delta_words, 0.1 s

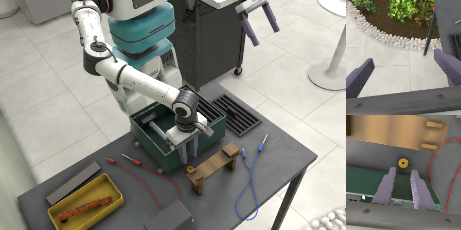R -7 866 611, 0 100 0, -79 0 -61, 32. L 340 726 1107, 45 75 -50, -74 0 -67, 128. Base. Camera 1718, -5 73 68, 100 7 0

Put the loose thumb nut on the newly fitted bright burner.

R down 37 tipnear 1 L right 0 B500500500
